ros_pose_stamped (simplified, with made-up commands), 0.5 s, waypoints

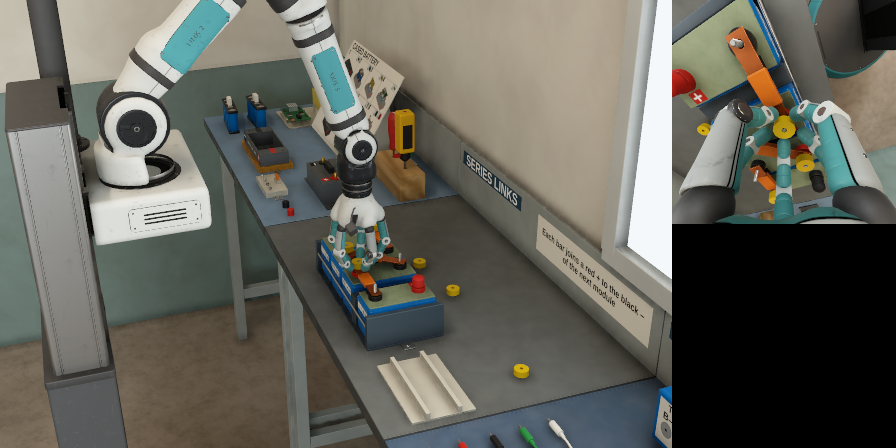R 468 -2 970, 0 0 -100, -19 98 0, 34, tips 0 -24 146, 24 -8 147, 15 20 147, -15 20 147, -23 -7 146. Base. Camera -42 -1555 1858, 26 86 -44, 95 -30 -3
pose: {position: {x: 0.4684, y: -0.0024, z: 0.9701}, orientation: {x: 0.093, y: -0.996, z: 0.001, w: 0.000}}
gripper: {position: 0.0342}
thumb: {thumb_x: 0.0000, thumb_y: -0.0245, thumb_z: 0.1462}
index: {index_x: 0.0236, index_y: -0.0078, index_z: 0.1467}
middle: {middle_x: 0.0151, middle_y: 0.0203, middle_z: 0.1471}
ring: {ring_x: -0.0152, ring_y: 0.0204, ring_z: 0.1470}
little: {little_x: -0.0235, little_y: -0.0072, little_z: 0.1461}
base: {forward: 0.0000, left: 0.0000, turn_left: 0.000}

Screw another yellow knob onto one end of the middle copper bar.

pose: {position: {x: 0.4684, y: -0.0025, z: 0.9703}, orientation: {x: 0.561, y: -0.828, z: 0.001, w: 0.002}}
gripper: {position: 0.0229}
thumb: {thumb_x: 0.0000, thumb_y: -0.0198, thumb_z: 0.1468}
index: {index_x: 0.0181, index_y: -0.0057, index_z: 0.1463}
middle: {middle_x: 0.0107, middle_y: 0.0148, middle_z: 0.1466}
ring: {ring_x: -0.0116, ring_y: 0.0159, ring_z: 0.1470}
little: {little_x: -0.0200, little_y: -0.0063, little_z: 0.1471}
